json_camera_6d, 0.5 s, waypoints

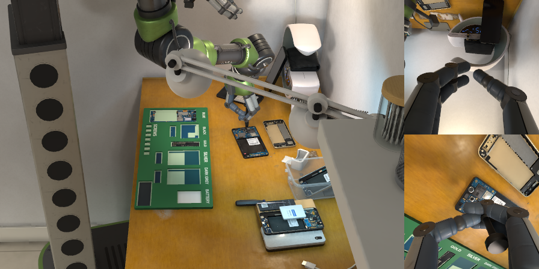R 117 -45 1789, 12 85 51, 78 24 -58, 0, tips 0 4 125, 12 -2 128, -12 3 128. L 95 -357 1783, 76 57 31, 8 -55 83, 4, tips 0 11 146, 12 -10 147, -12 -10 147. Base. Camera 1054, 0 -81 -58
{"right": {"position": [0.117, -0.045, 1.789], "rotation": [0.618, -0.467, 0.632, 0.777, 0.239, -0.583], "gripper": 0.000, "thumb": [0.000, 0.004, 0.125], "index": [0.012, -0.002, 0.128], "middle": [-0.012, 0.003, 0.128]}, "left": {"position": [0.095, -0.357, 1.783], "rotation": [-0.642, 0.609, 0.466, 0.078, -0.552, 0.830], "gripper": 0.004, "thumb": [0.000, 0.011, 0.146], "index": [0.012, -0.010, 0.147], "middle": [-0.012, -0.010, 0.147]}, "base": [0.000, 0.000, 0.000]}

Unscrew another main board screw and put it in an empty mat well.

{"right": {"position": [0.117, -0.032, 1.774], "rotation": [-0.626, -0.459, 0.630, 0.773, -0.471, 0.425], "gripper": 0.000, "thumb": [0.000, 0.018, 0.112], "index": [0.012, -0.017, 0.119], "middle": [-0.012, -0.009, 0.120]}, "left": {"position": [0.095, -0.357, 1.783], "rotation": [-0.642, 0.603, 0.473, 0.090, -0.554, 0.828], "gripper": 0.005, "thumb": [0.000, 0.012, 0.146], "index": [0.012, -0.011, 0.147], "middle": [-0.012, -0.010, 0.146]}, "base": [0.001, 0.000, 0.000]}
